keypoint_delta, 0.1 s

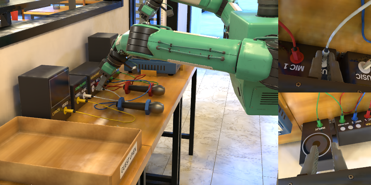R -3 287 1783, -48 87 12, -27 -1 -96, 25. L -164 490 1568, -49 86 13, -27 0 -96, 10. Base. Camera 541, 0 31 95, 100 0 0

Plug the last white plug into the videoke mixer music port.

R500500500 L497500500502500511496500491 B500500500
